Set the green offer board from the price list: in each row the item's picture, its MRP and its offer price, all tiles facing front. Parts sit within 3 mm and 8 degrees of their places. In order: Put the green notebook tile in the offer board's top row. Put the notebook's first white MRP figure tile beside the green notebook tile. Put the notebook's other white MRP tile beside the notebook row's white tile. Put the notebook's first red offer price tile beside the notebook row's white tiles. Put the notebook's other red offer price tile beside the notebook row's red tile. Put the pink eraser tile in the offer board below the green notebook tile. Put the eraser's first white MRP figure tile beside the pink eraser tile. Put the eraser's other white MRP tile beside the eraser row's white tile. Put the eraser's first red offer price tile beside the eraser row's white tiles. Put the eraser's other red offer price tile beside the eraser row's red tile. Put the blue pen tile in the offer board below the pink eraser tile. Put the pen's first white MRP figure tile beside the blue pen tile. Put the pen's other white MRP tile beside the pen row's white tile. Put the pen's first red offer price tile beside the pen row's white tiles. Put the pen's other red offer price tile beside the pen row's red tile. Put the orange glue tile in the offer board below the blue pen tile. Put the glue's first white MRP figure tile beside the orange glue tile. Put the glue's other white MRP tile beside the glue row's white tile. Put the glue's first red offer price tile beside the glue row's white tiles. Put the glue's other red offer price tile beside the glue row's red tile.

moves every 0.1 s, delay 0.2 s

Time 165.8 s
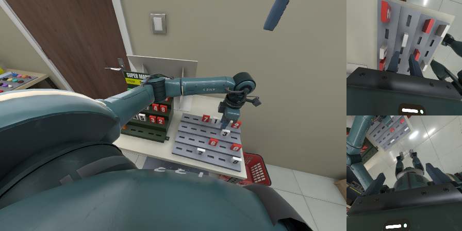C547 R537511278501600500581499441110e578473218 L558612331500600499474499403027e483564333 E537547

L504509500
hold
hold
hold
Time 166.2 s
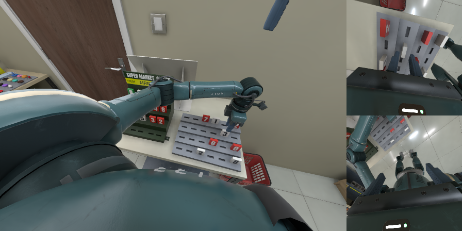C547 R537511278501600500581499441110e578473218 L562616331500600500473500404027e486565331 E537547

hold
hold
L501508500501500500500
L501516500
L500520500
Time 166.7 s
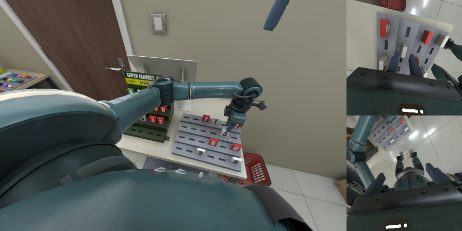C547 R537511278501600500581499441110e578473218 L562617331501600500473500404027e486565331 E537547

L500518500
L500513500
L500508500
L500504500
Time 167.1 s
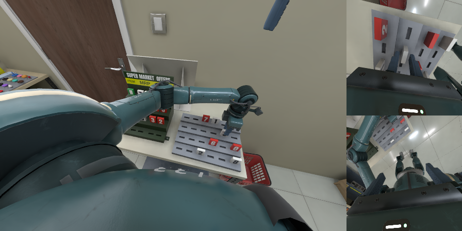C547 R537511278501600500581499441110e578473218 L562624331501600500473501404027e486568330 E537547

hold
hold
L500500500500500501473
hold
hold
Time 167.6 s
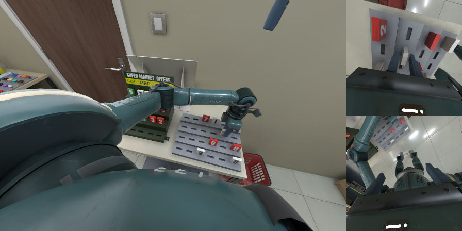C547 R537511278501600500581499441110e578473218 L562625331501600500473501404027e486568330 E537547

hold
hold
hold
hold
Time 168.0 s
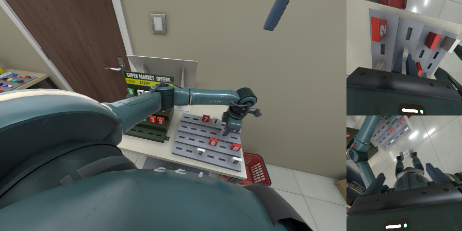C547 R537511278501600500581499441110e578473218 L562625331500600500473500404011e487568330 E537547

hold
L500494500
L499487500
L493483500
L484483501
L469485504
L457489505
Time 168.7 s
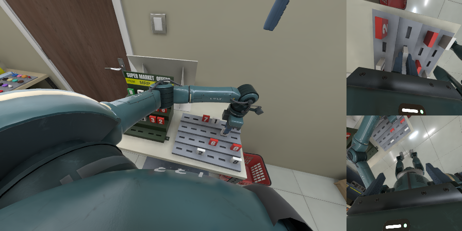C547 R537511278501600500581499441110e578473218 L560620331500600501473501404011e483566332 E537547

L449494506500499500500
L446496506
L445498505
L445500505
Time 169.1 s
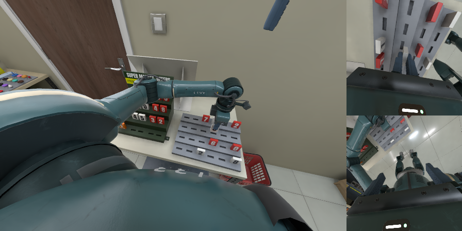C547 R537511278501600500581499441110e578473218 L541616333501600501474501403011e463566338 E537547

L444500506
L444500506500499501500
L445500506
L445500506
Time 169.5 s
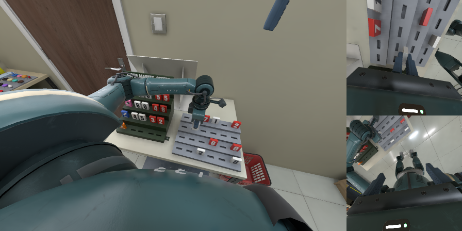C547 R537511278501600500581499441110e578473218 L518615335501600501474501403011e439563337 E537547

L445500506
L445500505
L445500505500499500500
L446499506
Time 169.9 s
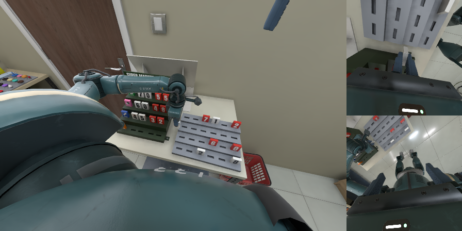C547 R537511278501600500581499441110e578473218 L494615337500600501475501403011e416557330 E537547

L446499506
L446499506
L445501506499499501500
L446503505
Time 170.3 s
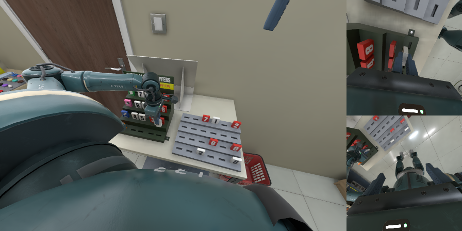C547 R537511278501600500581499441110e578473218 L471615339501600500476501403011e397545317 E537547

L448508505
L453513505
L464519505
L477523503
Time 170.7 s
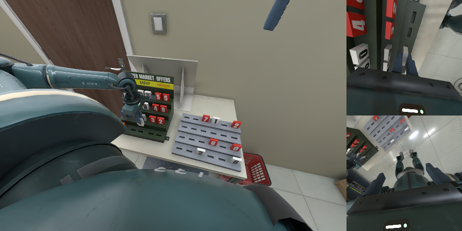C547 R537511278501600500581499441110e578473218 L448617341500600500477500403011e388533304 E537547

L489519501
L497513500
L500506500
L500502500
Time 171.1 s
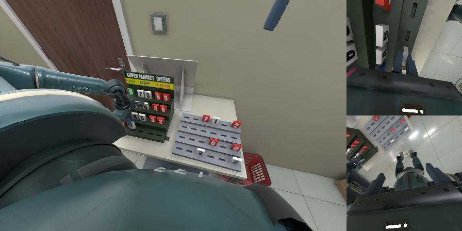C547 R537511278501600500581499441110e578473218 L440625342500600499477500403011e388532303 E537547

hold
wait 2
L499501500
L499503500
L499504500
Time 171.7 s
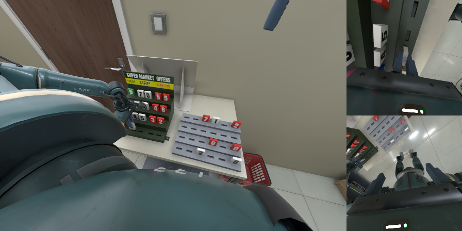C547 R537511278501600500581499441110e578473218 L440626342500600500477500403011e388532304 E537547

L499505500
L500506500
L500506500
L499507500
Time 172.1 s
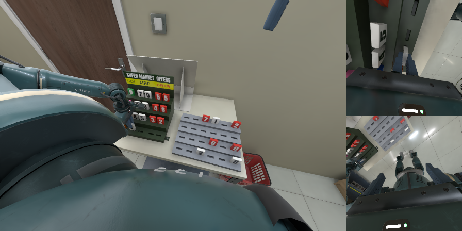C547 R537511278501600500581499441110e578473218 L439628342500600500477500403011e388533304 E537547

L499507501
L500505500
L499503500500500500500
hold
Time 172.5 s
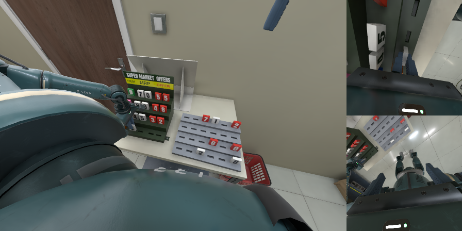C547 R537511278501600500581499441110e578473218 L439631342500600499477500403011e389534305 E537547

hold
L500500500
hold
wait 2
L500500500500500500513
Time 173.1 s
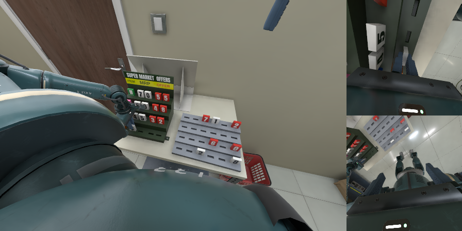C547 R537511278501600500581499441110e578473218 L439631342501600499477500403011e389534305 E537547

hold
hold
hold
hold
L500497500
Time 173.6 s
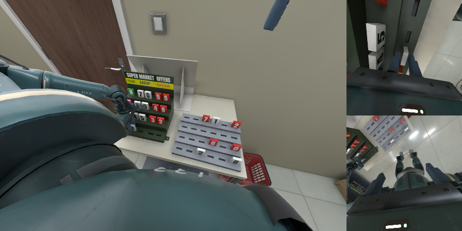C547 R537511278501600500581499441110e578473218 L439631342501600499477500403024e389534305 E537547

L500492500
L503486499
L509482496500500500503
L521483493
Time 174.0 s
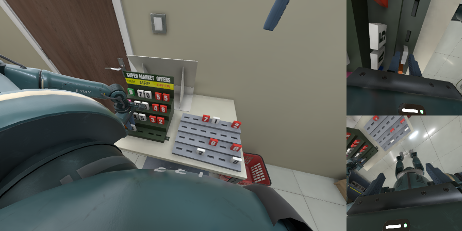C547 R537511278501600500581499441110e578473218 L440628341501600499477499403024e388533304 E537547

L534487488
L544493484
L549497483
L551498482
